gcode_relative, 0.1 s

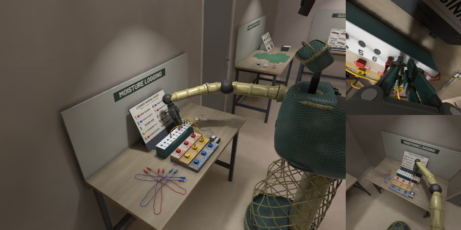R 923 -5 140, -39 -1 -92, 6 -100 -1, 11. Base. Camera 300 1427 1166, 36 -77 -52, -91 -40 -5

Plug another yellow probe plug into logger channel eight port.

G91 G1 X-0.4 Y-0.1 Z-2.7 A0.0 B0.0 C0.0 S0.0
